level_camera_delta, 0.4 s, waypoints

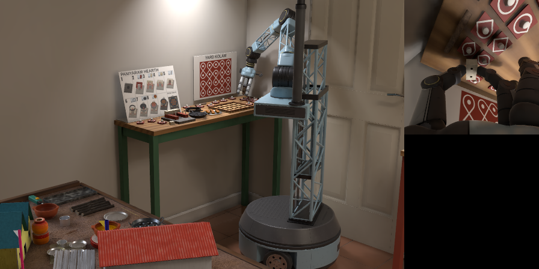R 299 710 3940, -21 98 0, -19 -4 -98, 20, tips 0 -24 176, 30 107 170, 0 20 178, -30 106 171. Base. Camera 770, 0 25 97, 100 0 0

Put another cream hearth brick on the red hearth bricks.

R469492396499509500485t500505498i500499500m500493498r500500499 B500500500
